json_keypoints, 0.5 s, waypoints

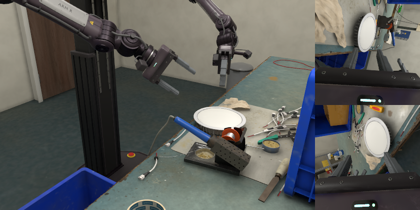R 432 -140 156, 71 41 -58, -50 -28 -82, 77. L 480 70 113, 30 -83 -48, 16 -45 88, 44. Camera 853 -908 471, -51 75 -41, 83 56 -1
{"right": {"points": [347.1, -189.3, 224.9, 456.2, -126.3, 195.4, 407.9, -153.8, 116.3]}, "left": {"points": [444.0, 169.0, 170.6, 485.5, 55.7, 141.3, 475.2, 84.2, 85.4]}}

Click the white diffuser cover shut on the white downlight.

{"right": {"points": [345.3, -192.2, 226.9, 462.5, -124.2, 211.1, 397.8, -161.2, 104.9]}, "left": {"points": [443.4, 174.4, 177.4, 489.8, 46.2, 178.4, 468.7, 103.3, 63.9]}}
